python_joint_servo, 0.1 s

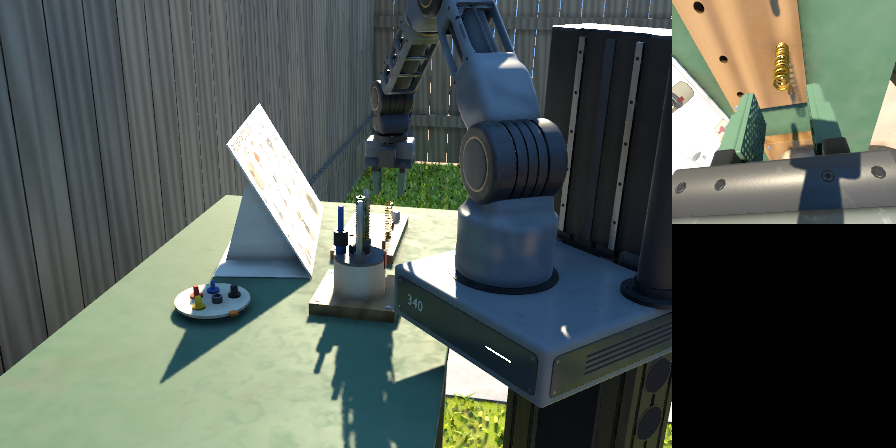R joints 105 37 99 0 44 29, -68 -462 136, 0 -1 -100, -71 70 0, 38. Torso joints 565. Base. Camera 759 678 561, -49 -80 -34, -85 52 0
arm.servo_j([1.841, 0.650, 1.720, 0.001, 0.765, 0.506])
arm.gripper.move(0.038)
torso.move(0.565)
base.move(0.000, 0.000, 0.000)

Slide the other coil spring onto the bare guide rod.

arm.servo_j([1.841, 0.675, 1.708, 0.000, 0.750, 0.507])
